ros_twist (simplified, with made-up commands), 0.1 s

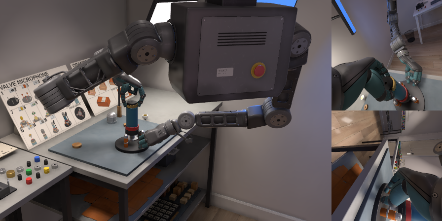R 358 168 37, 67 40 -62, -50 87 2, 5, tips 14 33 124, 15 61 125, 6 44 74, -10 40 66. L 416 202 210, 0 1 -100, 1 100 1, 40, tips 17 -19 124, 24 -74 125, 6 -74 125, -10 -43 56. Base. Camera -975 498 738, 89 -28 -37, -29 -96 3

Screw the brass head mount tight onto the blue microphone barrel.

right_twist: {linear: {x: 0.000, y: 0.000, z: 0.000}, angular: {x: 0.00, y: 0.00, z: 0.00}}
right_gripper: {position: 0.005}
right_thumb: {thumb_x: 0.000, thumb_y: 0.000, thumb_z: 0.000}
right_index: {index_x: 0.000, index_y: 0.000, index_z: 0.000}
right_middle: {middle_x: 0.000, middle_y: 0.000, middle_z: 0.000}
right_ring: {ring_x: 0.000, ring_y: 0.000, ring_z: 0.000}
left_twist: {linear: {x: -0.009, y: 0.000, z: 0.000}, angular: {x: -0.03, y: 0.02, z: -1.85}}
left_gripper: {position: 0.026}
left_thumb: {thumb_x: 0.000, thumb_y: 0.000, thumb_z: 0.000}
left_index: {index_x: 0.000, index_y: 0.000, index_z: 0.000}
left_middle: {middle_x: 0.000, middle_y: 0.000, middle_z: 0.000}
left_ring: {ring_x: 0.000, ring_y: 0.000, ring_z: 0.000}
cmd_vel: {linear: {x: 0.000, y: 0.000}, angular: {z: 0.00}}
